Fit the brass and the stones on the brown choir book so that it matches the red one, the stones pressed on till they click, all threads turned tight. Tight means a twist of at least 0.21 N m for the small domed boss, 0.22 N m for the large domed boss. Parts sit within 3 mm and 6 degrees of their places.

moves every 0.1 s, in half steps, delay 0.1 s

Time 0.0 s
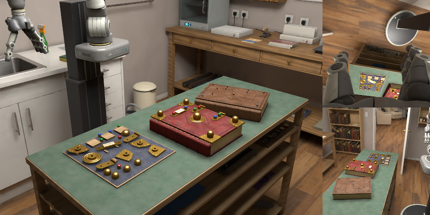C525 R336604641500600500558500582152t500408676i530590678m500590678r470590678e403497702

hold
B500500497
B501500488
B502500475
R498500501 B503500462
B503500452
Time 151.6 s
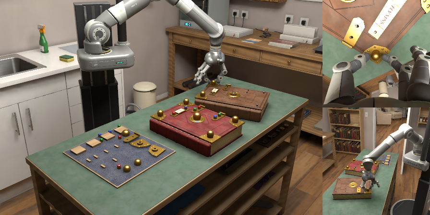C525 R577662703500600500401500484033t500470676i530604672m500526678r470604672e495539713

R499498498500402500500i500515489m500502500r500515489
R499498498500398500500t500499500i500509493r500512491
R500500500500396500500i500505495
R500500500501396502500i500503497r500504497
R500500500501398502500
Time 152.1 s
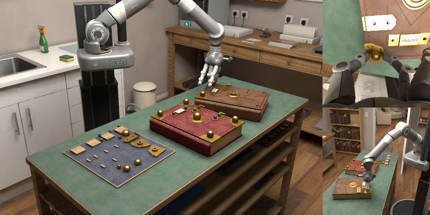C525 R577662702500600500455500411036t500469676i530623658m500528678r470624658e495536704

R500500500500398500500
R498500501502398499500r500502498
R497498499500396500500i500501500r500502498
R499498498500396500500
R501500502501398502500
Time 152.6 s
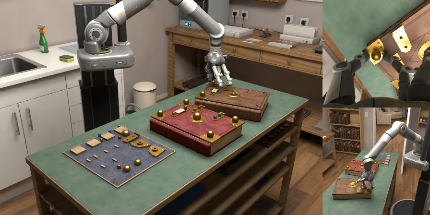C525 R577662702500600500551499414036t500469676i530625656m500528678r470623659e496536695

R500500500501398502500r500503497
R500500500500398500500
R499500498502398499500
R498500501500398500500
R500500500500398500500
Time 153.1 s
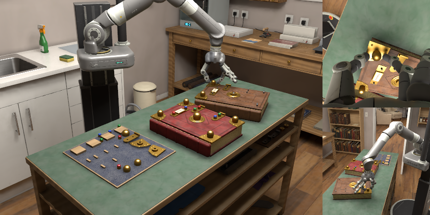C525 R577662702500600500600500494036t500469676i530625657m500528678r470623659e497537685

R500500500500398500500
R499500498500396500500
R498500501500396500500
R498500501500398500500
R500500500501398502500
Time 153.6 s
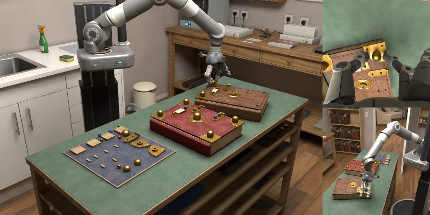C525 R577662703500600500559500581036t500469676i530625657m500528678r470623659e498539677

R500498500501398502500
R500498500500398500500
R498500501500396500500
R500500500500400500500
R500500500500434500500
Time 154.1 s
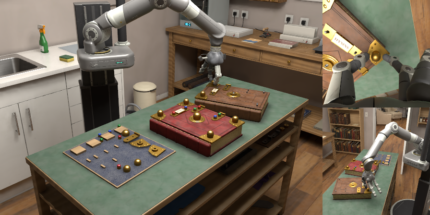C525 R577662703500600500465500594036t500469676i530625657m500528678r470623659e498542670

R500500500500474500500
R498500501
hold
Rt500503500m500498500r500502498
R500500500t500505500m500495500
Rt500505500
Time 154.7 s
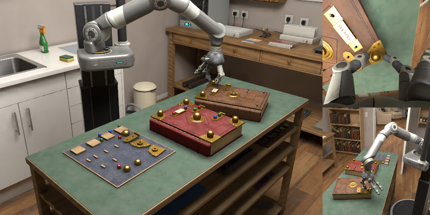C525 R577662702500600500447500585035t500469676i530625657m500528678r470622659e499543669

Rt500505500m500495500
Rt500503499i500499501m500496499
Rt500508497i500496503m500489496r500499500
Rt500512495i500493506m500482493r500496503
Rt500514495i500492506m500480492r500493505
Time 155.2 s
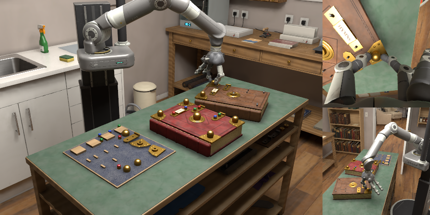C525 R577662702500600500447500585024t500475676i530623658m500522677r470621661e499543669

Ri500492506r500494504
R498498501500508500500i500492506m500481493r500497502
R500498500500520500500i500492505r500499500
R500498500500550500500i500492505
R500498500500582500500i500492505r500502498
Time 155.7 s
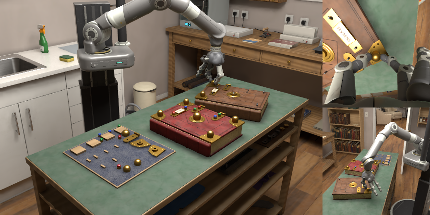C525 R577662702500600500453500588022t500476675i530611667m500521677r470606672e499543669

R500500500500600500500i500492505
R500500500500604500500i500492505
R500500500500604500500
R500500500500602500500
R499500498500602500500
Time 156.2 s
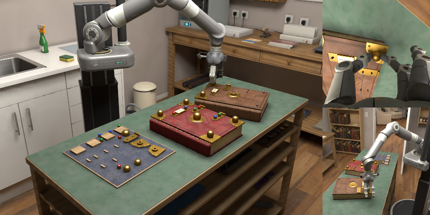C525 R577662703500600500540500592021t500477675i530600675m500521677r470602674e498540675

R499500498500604500500
R499500498500604500500
R499500498500604500500
R499500498500602500500
R499500496499602498500
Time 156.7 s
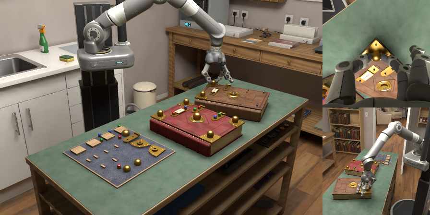C525 R577662703500600501599500517021t500477675i530599675m500522677r470602674e498538683

R499500496497604499500
R497500497500604500500
R497500497500602500500m500479492r500506496
R497500497500602500500
R497502497500604500500
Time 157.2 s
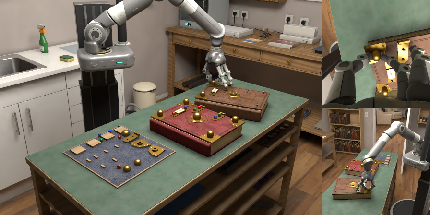C525 R578662703500600500568500427021t500477675i530599675m500522677r470602674e497536692

R495502498500604500500
R495500498498602501500
R495502498498602501500
R496502499500604500500
R494502500500602500500t500511496m500481492
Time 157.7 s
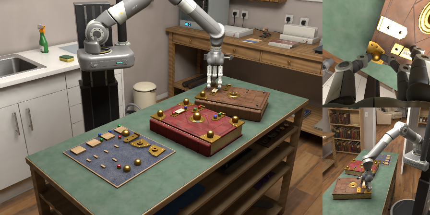C525 R578662702501600500477500403021t500477675i530599675m500521677r470603674e496536701

R496502499499568503500
R496500499499526503500
hold
hold
Rt500511497m500483494
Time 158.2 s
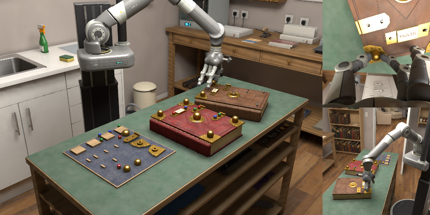C525 R577662702500600500432500427021t500476675i530599675m500521677r470603673e496537706

Rt500505499m500493498r500502499
Rt500499500m500501500r500501500
R496502501t500498500m500502500
Rt500497500m500503500
Rr500499500
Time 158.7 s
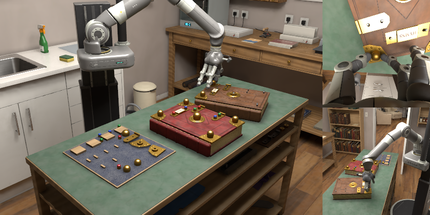C525 R577662702500600500432500427026t500474675i530599675m500523677r470603673e496537706

Rt500498500i500505497m500503500r500503498
Rr500502499
R500500500500498500500i500504498r500501500
R500500500498490501500i500509495m500501500r500508495
R499500498495480504500i500514491m500501500r500510493
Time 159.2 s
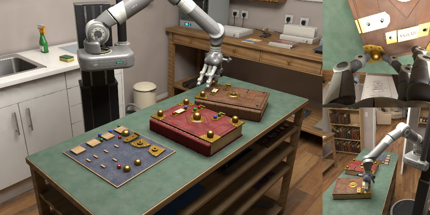C525 R577662702500600500433500425031t500471676i530604672m500526677r470605672e496537706

R500500500497484503500t500499500i500513491r500515489
Ri500509493
Ri500507494m500501500r500509493
Ri500506495
Rt500502500i500506495m500499500r500505495
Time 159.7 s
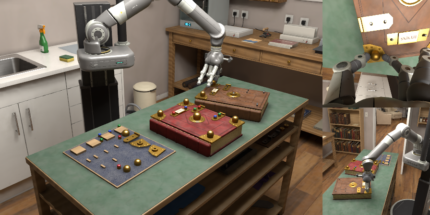C525 R577662702498600498440497420033t500471676i530620661m500527678r470620661e496538707

Rt500504500m500496500
Rt500504500
Rt500501500m500496500
Rt500499500m500496500
Rt500501500m500499500
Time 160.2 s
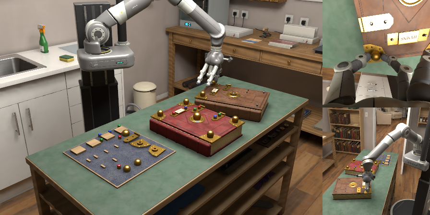C525 R577662702498600498440497420027t500473676i530625657m500523678r470624657e496538707

Rt500514496i500498502m500482493r500497503
Rt500527489i500495505m500464481r500494505
Rt500536482i500491508m500453470r500493506
R497498499500508500500t500534483i500491507m500453471r500492506
R497498499500520500500t500534483i500492506m500453471r500492506
R497498499498544501500i500492506r500492506
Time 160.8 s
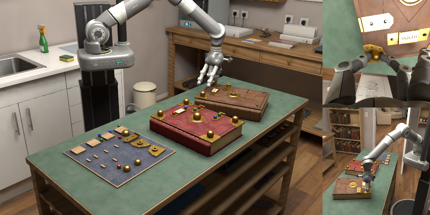C525 R577663702498600498439497421020t500476675i530617664m500520676r470617663e496538707

R497498499498572501500i500492505r500492505
R498498501500586500500i500493505r500492505
R497498499500588500500r500492505
R497498499500560500500i500496502r500492505
Ri500501499r500492504
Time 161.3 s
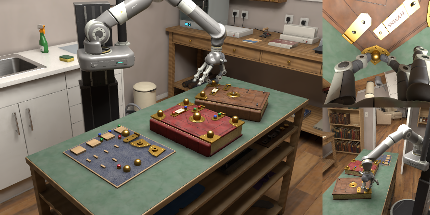C525 R577663703497600499404497474020t500476675i530607671m500519676r470605671e496541713

R497498499500504500500i500502499r500494503
Ri500498501r500495502
R497498499500502500500i500497502r500496502
R497498499500522500500i500499501
R497498499500548500500i500499500
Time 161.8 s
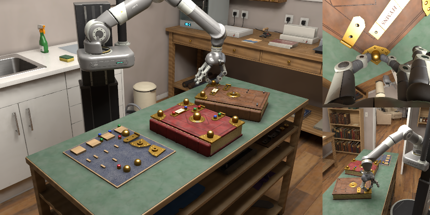C525 R577663703497600500401497483020t500476675i530604673m500519676r470596676e496541713

R497498499500540500500i500501499
R497498499500518500500
Ri500497501
hold
R497498499500504500500
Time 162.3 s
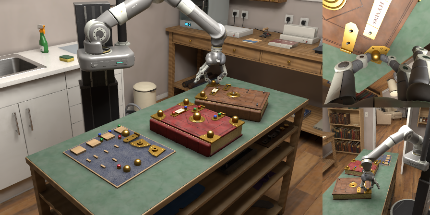C525 R577663703497600501400497507020t500476675i530604672m500519676r470594677e496542715

R497498499500524500500i500495502
R498498501500548500500
R498496501500542500500i500495502m500453472
hold
R497498497
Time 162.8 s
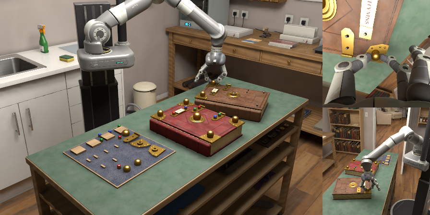C525 R577663703497600501404497529020t500476675i530597675m500519676r470594677e496542718

hold
R496498495498504501500
R496498495498518501500
R496500495500536500500e497510522
R495500493500542500500e495528551
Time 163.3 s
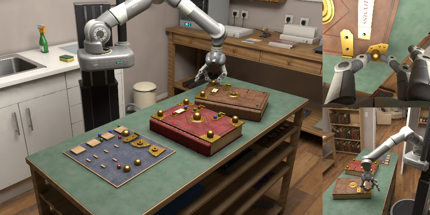C525 R577663703497600501407497535020t500476675i530595676m500519676r470594677e496543718

R494498494500528500500e495526546
Re497510520
R493500492498504501500
hold
hold
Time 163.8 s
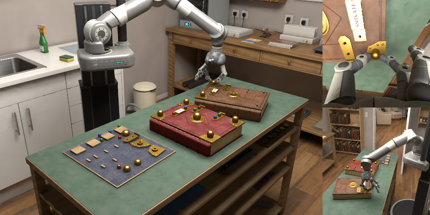C525 R578662704497600502415497553019t500476675i530595676m500518676r470594677e495547726

Rt500527488m500465481
Rt500509497m500487495
Rt500499500m500501500
Rt500498500m500502500
R495502493t500498500m500503500
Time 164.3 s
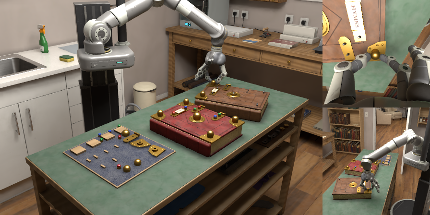C525 R577662703497600502415497553023t500473675i530595676m500519676r470594677e495547726

Rt500497500m500502500
Rm500502500
hold
Rt500501500i500504498m500503500r500504498
Rt500501500i500515492m500504501r500516491
R500496500t500499500i500520489m500504501r500520488
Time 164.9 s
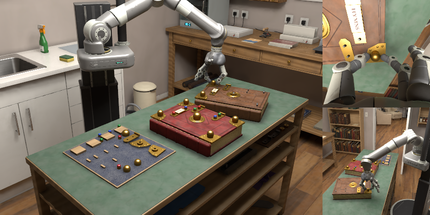C525 R577662703497600502416497554029t500470675i530595676m500523677r470595676e495547726

R497478497500498500500i500519488m500503501r500516490
R487460488500494500500i500515489m500502501r500514490
R466458465500482500500i500510492r500510492
R443470442500468500500i500507495m500501500r500509493
R431486425500462500500m500501500
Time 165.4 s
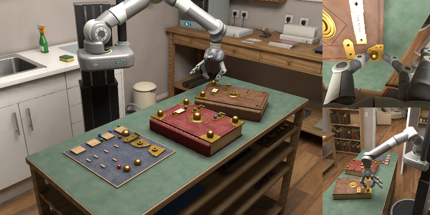C525 R574656699497600501412497548035t500470676i530621660m500528678r470619661e492541725

R425496421500458500500i500501499
R424502423500458500500
R424506423500458500500i500502498
R425508421499458503500
R425506421499458503500
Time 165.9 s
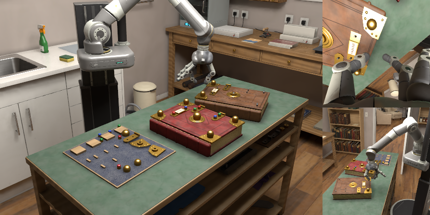C525 R553655679498600501401498510035t500469676i530622660m500528678r470625657e484525713

R425506423500458500500
R425506423500458500500
R425506421500460500500i500503497
R425508423500458500500
R425508421500458500500
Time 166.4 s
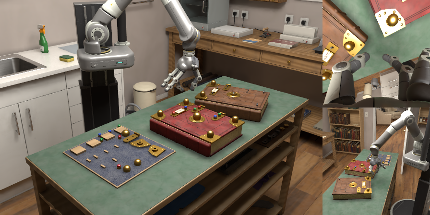C525 R533657657499600500405499470035t500469676i530623659m500528678r470625657e478516697

R425506421498458501500
R425506423498458501500
R424508423501458502500
R423508421501458502500
R425506421500458500500
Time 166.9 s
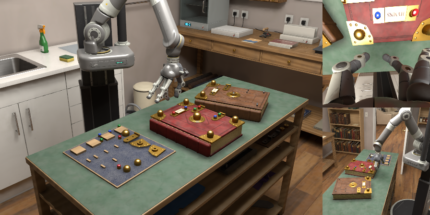C525 R512659635499600499425498434035t500469676i530622659m500528678r470625657e472511679

R425506423500458500500
R424508423500460500500
R425508421500458500500
R425506421500458500500
R425506421500458500500
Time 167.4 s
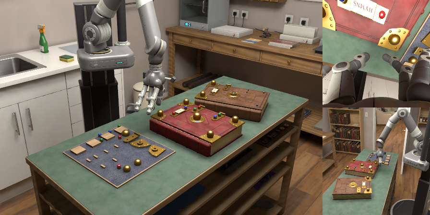C525 R491661614500600499457499410035t500469676i530622659m500528678r470625657e462509660

R425508423500458500500
R425508423500458500500
R425508423500458500500
R425510421500458500500
R425514423500460500500
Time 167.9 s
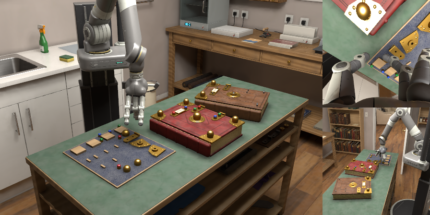C525 R470663592500600499496499400035t500469676i530622659m500528678r470625657e450511643

R433522431500462500500
R442526440500468500500
R460530459500478500500
R477530478498488501500
R493520492
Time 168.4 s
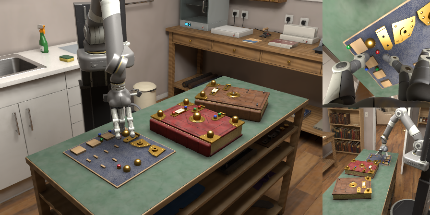C525 R453670575501600501528500404035t500469676i530622659m500528678r470625657e440518628

hold
hold
R500498500500500500500
hold
hold
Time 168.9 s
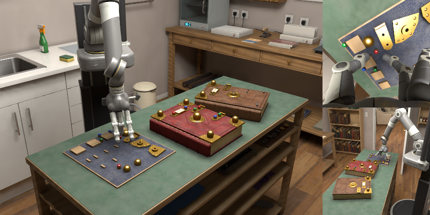C525 R453672574500600500530500405035t500469676i530622659m500528678r470625657e440520626

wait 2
R499516498t500504500i500503498m500495500
R501530497
R501532497t500504500m500495500
R500524500t500501500m500499500
R499516503t500508498i500498502m500487496r500497502
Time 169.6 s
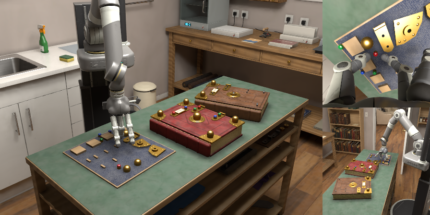C525 R453677573500600500530500405028t500473675i530624657m500524678r470625657e440523623

R498510501t500502500i500501500m500499500r500500499
R500506500t500509497i500498502m500486495r500498502
Rt500499501i500501499m500505502r500502498
hold
Ri500503497
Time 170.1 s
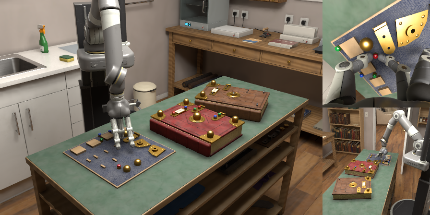C525 R453680574500600500530500405012t500479674i530622659m500514675r470623658e441525621

Rt500502501m500498501
Rt500504500r500501500
Rt500504500m500495500
Rt500505500i500503497m500495500
Rm500495500
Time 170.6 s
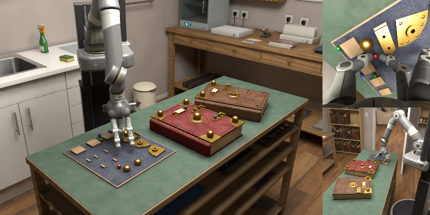C525 R453680574500600500530500405014t500479676i530622660m500517678r470626656e441525621

Rt500504500m500495500
Rt500503499i500503497m500494498r500499501
Rt500509496i500499500m500485493r500496503
Rt500515493i500496503m500476488r500492507
Rt500516493i500494505m500475488r500492506
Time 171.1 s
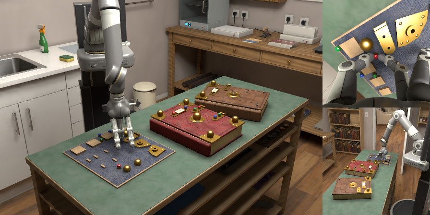C525 R453680574500600500530500405007t500482676i530618663m500513678r470622659e441525621

R500498500t500516493i500495504m500475488r500492506
R500490500i500496503r500492506
R500478500i500496503r500492505
R501462502r500492505
R506448506500498500500r500492505
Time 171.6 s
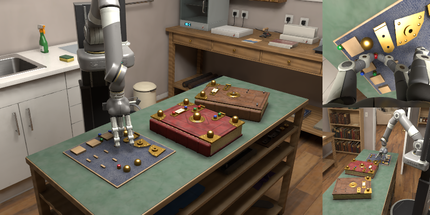C525 R453676574500600500530500405006t500483675i530610669m500513678r470609669e440523623

R518438515500496500500i500498501r500492505
R530434525500494500500r500492504
R549438542500492500500
R564448554503490501500i500497501r500496502
R575464562503488501500i500496502r500496502
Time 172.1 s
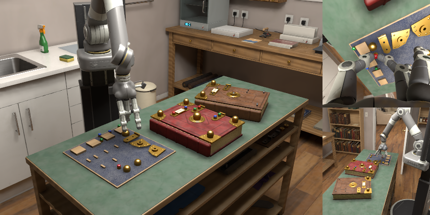C525 R461660581501600499535499406006t500483675i530607671m500513678r470598675e440512635

R579480565500486500500i500495503
R579490567500484500500i500494503
R579492567502484499500
R582494568502486499500
R581494566500486500500i500497501
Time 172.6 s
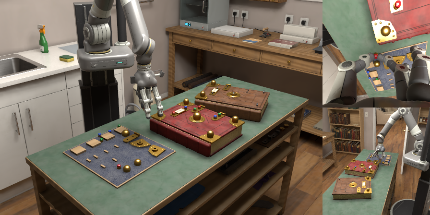C525 R483655599500600500548500412006t500483675i530599675m500513678r470595676e447508647

R581494566500486500500i500497501
R581494566502486499500
R579494567502486499500
R579494567500486500500
R582492568499484498500
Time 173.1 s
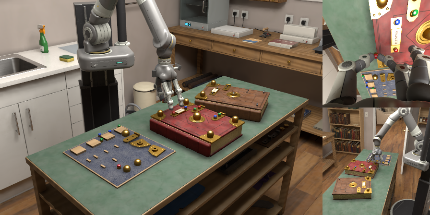C525 R506653617500600500559500419006t500483675i530596676m500513678r470595676e456508655

R580494569501484497500
R579494567502486499500
R579494567500486500500
R582494568500486500500
R579494567500486500500
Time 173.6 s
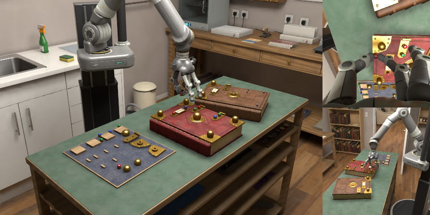C525 R528652636500600500570500428006t500483675i530596676m500513678r470595676e465510662

R579494565499486498500
R581492566501484497500
R580492569502484499500
R579494567500486500500
R579494567499486498500
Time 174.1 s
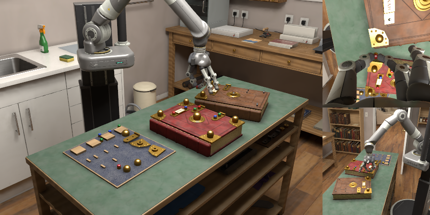C525 R550650655500600501579500439006t500483675i530596676m500513678r470595676e475516668

R580494569499486498500
R579494567499486498500
R581494566502486499500
R581494566502486499500
R579498567499486498500
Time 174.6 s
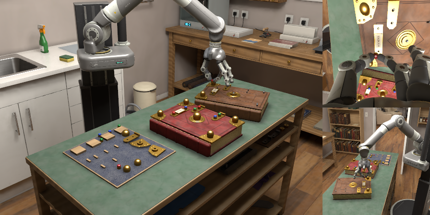C525 R573648673500600501587500450006t500483675i530596676m500513678r470595676e488526675

R579504567499484498500
R577512566499486498500
R567528557499488498500
R554540544501490497500
R533542526501494497500
